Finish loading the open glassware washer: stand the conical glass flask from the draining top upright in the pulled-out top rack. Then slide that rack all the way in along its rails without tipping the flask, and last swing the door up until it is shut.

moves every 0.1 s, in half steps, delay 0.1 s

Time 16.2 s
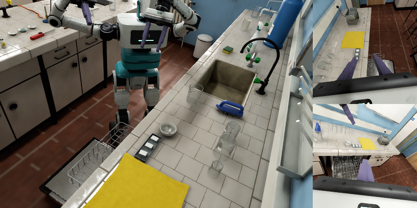C541 R427617530538553424423473443000e358642596 L506616481480573434404500529063e563612569

L514462486496496500500
L506484493
hold
L499500498498500501500
hold
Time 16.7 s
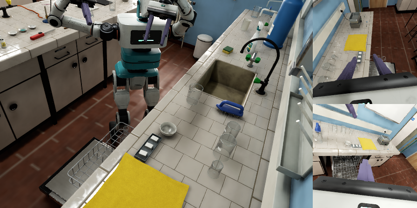C541 R427617530538553424423473443000e358642596 L508609479481571432404500528063e556608571

hold
R499500498
R501504491501498502500
R503512480503498503500
R504520464506496504500e501504470
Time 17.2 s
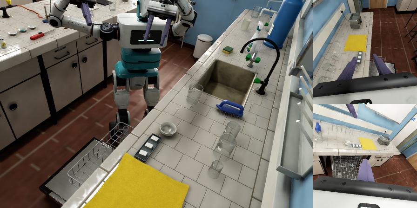C541 R427618529538553424423472442000e358642596 L508609479480571432404500528063e557608571

R502530450507494506500e502514450
R504542437507492508500e505520440
R504558428510492509500e510524436 L500500500
R507574422512490508500e511536434
R507590418514490508500e514548430
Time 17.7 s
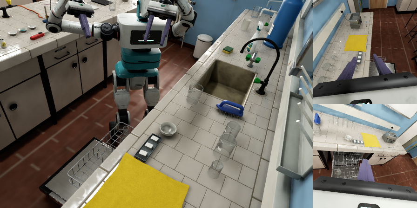C541 R428630513539562432430473434000e360646583 L508609479480571432404500528063e557608571

R505606419516492509500e519558433
R505628423518492508500e522572445 Le498502501
R502644433520494507500e523582459
R498656445523496509500e526590468
R496662461523496509500e529592480 L500502500
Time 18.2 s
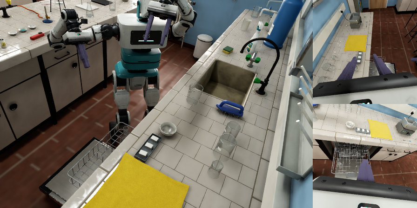C541 R429664493540575448437481425000e365663567 L508609479480571432404500528063e556608571

R494666479523498509500e527590498
R492662495523500509500e524584512
R490650508522500507500e524576519
R490634519522500507500e524568523
R490614525517500506500e520554524
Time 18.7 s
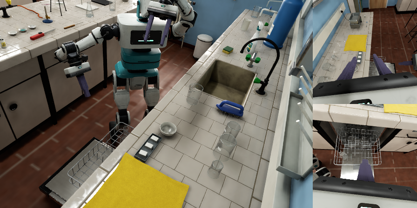C541 R427707490536587466440494420000e372688567 L508609479480571432404500528063e557609571

R492592524515500505500e514542525
R493566520510500505500e511530517
R496538512506500504500e506516510
R498516507503500501500
hold
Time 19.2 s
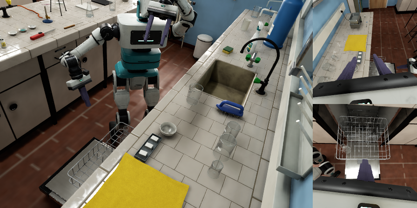C541 R425726495533591475440500420000e376698573 L508609479480571432404500528063e557608571

hold
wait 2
R500506500 L500506500
R500514500e501514497 L500514500e501512502
R500522500e501524497 L500522500e496522501
R500528500e501530497 L500528500e496530501
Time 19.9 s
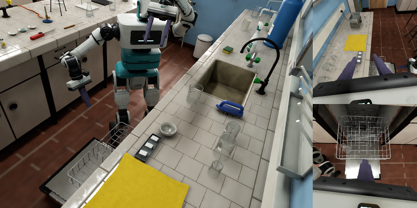C541 R425727495533591476440500420000e376700573 L508611479480571432404500528063e557610571

R500534500e499534498 L500534500e498536501
R500542500e500540500 L500542500e502542499
R500550500e501544502 L500548500e507544497
R500550500e501544502 L500550500e510544498
R502546499e500542500 L500546500e506544498
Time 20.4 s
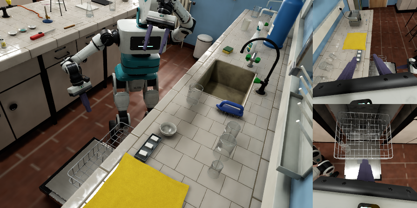C541 R425738495533591476440500420000e376710573 L508621479480571432404500528063e558620571

R500540500e500540500 L500542500e500542500
R500538500e499540498 L500540500e498540501
R500540500e501542497 L500540500e498540501
R500542500e502542499 L500542500e500542500
R500544500e500542500 L500542500e502542499
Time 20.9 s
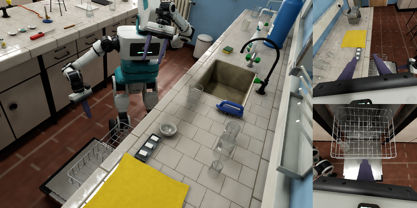C541 R425750495533591476440500420000e376721574 L508633479480571432404500528063e558632571

R500540500e500540500 L500540500e500540500
R500538500e499538498 L500538500e498540501
R500540500e499540498 L500542500e500540500
R500540500e499542498 L500542500e498542501
R500542500e500544500 L500542500e498542501
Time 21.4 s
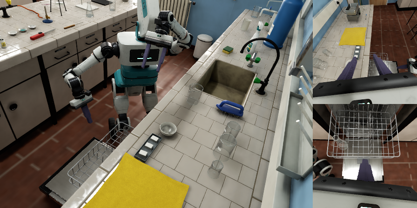C541 R425761495533591476440500420000e376733574 L508645479480571432404500528063e559643571

R500544500e500544500 L498544501e500544500
R500544500e500542500 L500542500e500542500
R500544500e500542500 L502542499e502542499
R500540500e500540500 L500540500e500540500
R500538500e499540498 L500538500e498540501
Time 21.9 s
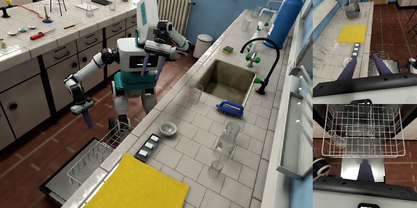C541 R425773495533591475440500420000e376744574 L508656479480571432404500528063e559655571

R500538500e499540498 L500540500e498540501
R500542500e500542500 L500542500e500542500
R500542500e500542500 L500542500e500542500
R500544500e500542500 L500544500e502542499
R500540500e500540500 L500542500e500542500
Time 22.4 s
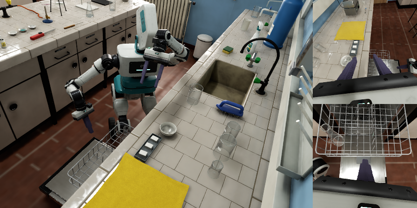C541 R425784495533591475440500420000e376756574 L508668478480571432404500528063e558666571

R500540500e500540500 L500540500e500542500
R500540500e500540500 L500540500e498540501
R500540500e500542500 L500540500e498540501
R500540500e502542499 L500540500e500542500
R500540500e500540500 L500540500e500540500
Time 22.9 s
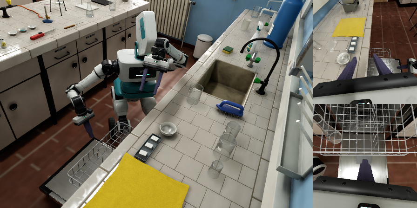C541 R425796495533591476440500420000e376767574 L508679478480571432404500528063e558677571

R500538500e499538498 L500538500e496538501
R500530500e498536494 L500530500e489536504
R500522500e500528494 L498522501e488528502
R500514500e501518497 L500514500e496516501
hold
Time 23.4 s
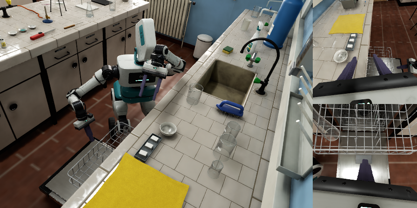C541 R425805495533591476440500420000e376778573 L508688478480571432404500528063e557688571

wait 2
L500502500
hold
R502502499
R512504493
R525506486
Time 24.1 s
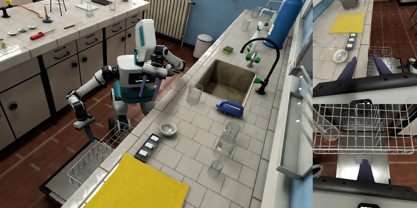C541 R426805495533591475440500420000e376778573 L508689479480571432404500528063e557688571

R533506481
R537506479
R543506477499502498500
R551504472496502495500
R567504464493502492500
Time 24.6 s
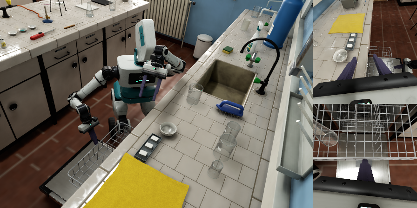C541 R434807490533591475440500420000e380779566 L508689479480571432404500528063e557688571

R580502457492502490500
R589500453492502490500e560526460
R591500452492502490500e564524460
R591500452491502488500e562520466
R588500451491502488500
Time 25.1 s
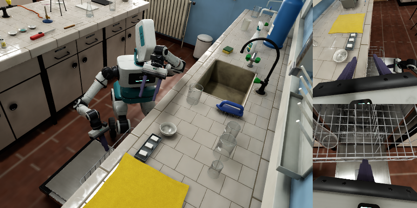C541 R456807478539587469438500422000e394784556 L508689479480571432404500528063e557688571

R588500451491502488500
R588500451491502488500
R589500453491502488500
R589500453489502489500
R589500453489502489500e569504478
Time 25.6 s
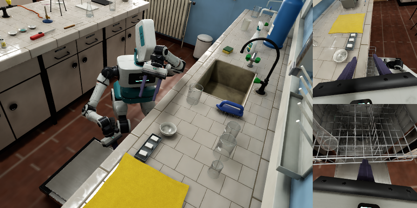C541 R480808465547580462437500423000e411786547 L508689479481571432404500528063e557688571

R589500453492502490500e571500479
R588500451492502490500e569494480
R588500451491502488500
R585500454491502488500
R580500457492502490500
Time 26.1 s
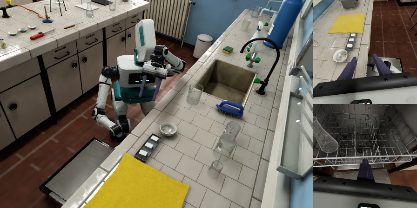C541 R504808452553572455435500424000e430785540 L508689479480571432404500528063e557688571

R567500464493502492500
R553500471493502494500
R539500479496500495500
R528500483497500497500
R523500487
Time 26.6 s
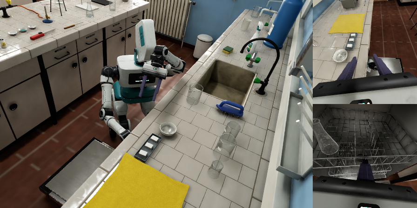C541 R522808442557566451435500424000e443780537 L508689479480571432404500528063e557688571

R521500488
R514500492499500498500
hold
hold
R486500508
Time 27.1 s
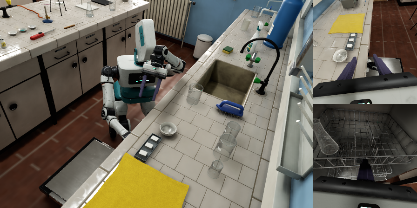C541 R525808440557565451435500424000e446778536 L508689479480571432404500528063e557688571

R464500522502500499500
R434504540504498500500e441540525
R417502551504496500500e426542530
R406502557505494502500e417538534
R405500560507494502500
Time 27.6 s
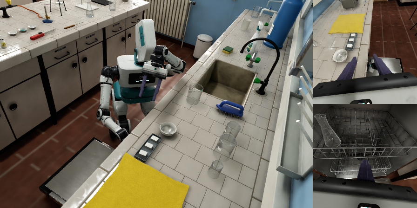C541 R513808448558566452436501423000e435785541 L508689479480571432404500528063e557688571

R406502562507494502500
R406502562507494502500
R405502560507494502500
R403502561508494503500
R404504562508494503500e422500549
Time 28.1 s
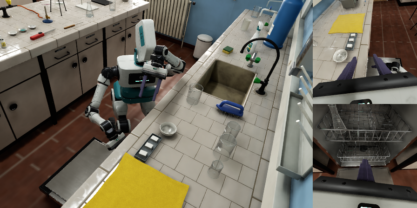C541 R485808466559569459440505420000e407791554 L508689479480571432404500528063e557688571

R406504562505494502500e427498556
R408508563505494502500e427494560
R407512565508494503500e427488562
R410516567508496503500e434486568
R411518568506496504500e439486575
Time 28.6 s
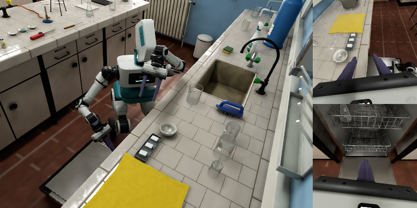C541 R462809482559572465443507418000e391790567 L508689478480571432404500528063e557688571

R413524570506496504500e447486580
R415528569506498504500e459488582
R416532571506498504500e469492587
R418536572506498504500e480494587
R423542572506498504500e491496587
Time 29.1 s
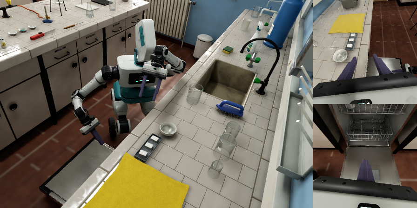C541 R439816500558575469444509418000e379787590 L508689478480571432404500528063e557688571

R425546574504500505500e499498586
R430550574505500507500e504498584
R432554573505502507500
R434558574505502507500
R439560575504502505500
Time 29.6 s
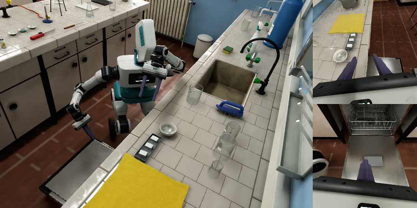C541 R420828520555578471443509418000e379787614 L508689479480571432404500528063e557688571

R444564573504502505500
R448568571505504507500
R450570571503504507500
R452572570502504506500
R457576568502506506500
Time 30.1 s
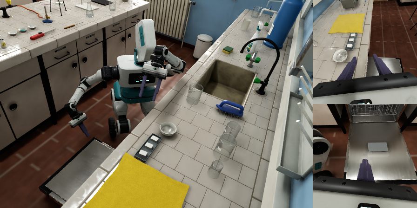C541 R405846540550582472440509420000e385784632 L508689479480571432404500528063e557688571

R462578568503506507500e535502540
R464580567503506507500e536506533
R466582567500506506500
R468582568500506506500
R469580565503506507500
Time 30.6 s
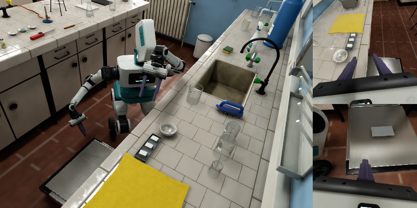C541 R394867558544584470436506424000e394785643 L508689479480571432404500528063e557688571

R469582565503506507500
R469582565500506506500
R473584564500506506500e526522496
R478586560500506506500e527526487
R489588549500506506500e524530478
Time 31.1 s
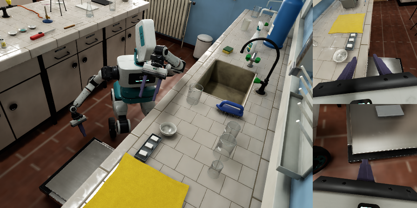C541 R386890576538587468431503427000e401788644 L508689479480571432404500528063e557688571

R504590537500506504500e523534470
R519588523499504503500e524538463
R528584511497504503500e524538457
R537578501e523536448
R541574495498502501500e520536441
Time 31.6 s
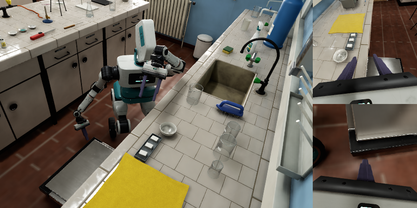C541 R388914585534587464428500431000e407798635 L508689479480571432404500528063e557688571

R534560493498502501500e514530441
R525544497498502501500e507520452
R515524499
hold
hold
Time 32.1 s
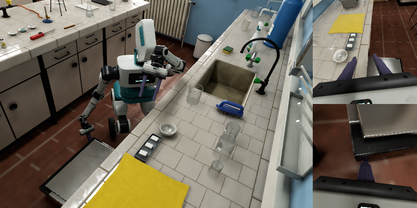C541 R396928584533586461427498432000e410805621 L508689478480571432404500528063e557688571

hold
R506486498499498498500
R512468493500496494500
R510442494498492490500
R513416489495490482500
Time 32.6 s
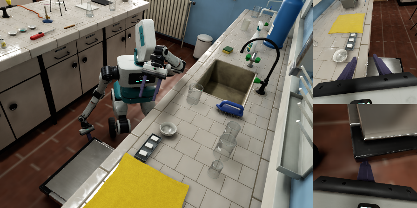C541 R397925583535586462428499431000e411804625 L508689478480571432404500528063e557688571

R513396482496486478500
R513386473495480476500e469466536
R512382463493478477500e466470522
R511382455493478477500e459474509
R511382451493478477500e454476498
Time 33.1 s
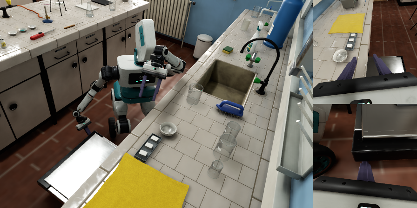C541 R400899581555577468440509420000e405795638 L508689478480571432404500528063e557688571

R513384446493478477500e455478489
R515384443494478479500e457482482
R516384440492480479500
R517386438493482481500
R519388437495484482500
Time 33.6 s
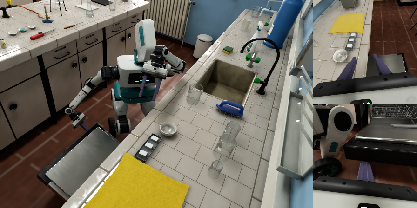C541 R404869570574564477460515410000e394789637 L508689478480571432404500528063e557688571

R524388435495484482500
R528390438494484483500
R531392437494488483500e477500462
R536392437496490484500e481502462
R540392437497492486500
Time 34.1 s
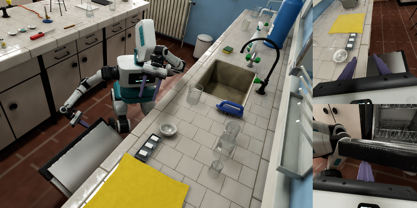C541 R410842556585551487475516405000e386786630 L508689479480571432404500528063e557688571

R542394437497492486500
R547396439497492486500
R554398439496496489500
R561402442496496489500
R564406443496496489500
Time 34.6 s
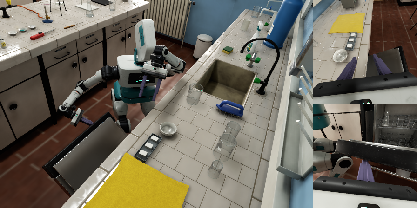C541 R424814541590542494485517403000e380786617 L508689479480571432404500528063e557688571

R568410442497498493500
R570412441498500494500
R574416442497502493500
R579418442
R580422441496504495500
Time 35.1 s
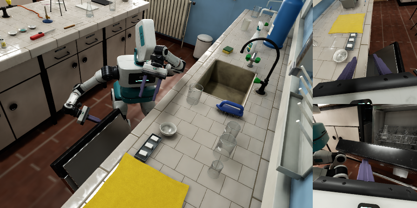C541 R441794529592538497490518402000e377786605 L508689479481571432404500528063e557688571

R582428441494506496500
R584432440494508496500
R588436439496510495500
R590440440496510495500
R592446439495510498500
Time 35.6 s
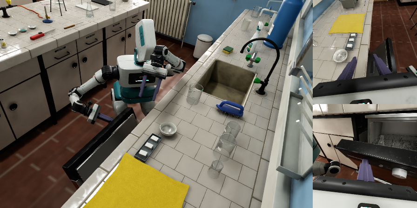C541 R464777516593537495488516402000e375781584 L508689479481571432404500528063e557688571

R595450440495512498500
R595456440495514498500e541494416
R595460440495514498500e556502417
R597464439496514500500e567502417
R599470439494516500500
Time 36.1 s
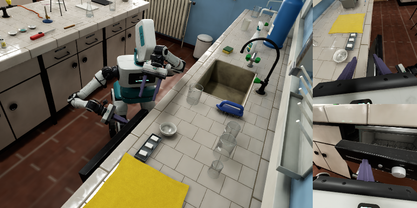C541 R489765502592537485480512403000e383777560 L508689479481571432404500528063e557688571

R600474438494516500500
R597480439494516500500
R590484444494514500500
R571490456496512500500
R553494465497510499500
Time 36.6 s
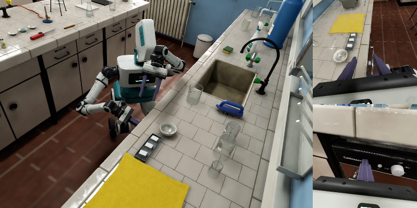C541 R515759488588538472467506406000e404775541 L508689479481571432404500528063e557688571

R539496474497506499500
R530496484497504499500
R516496492
hold
hold
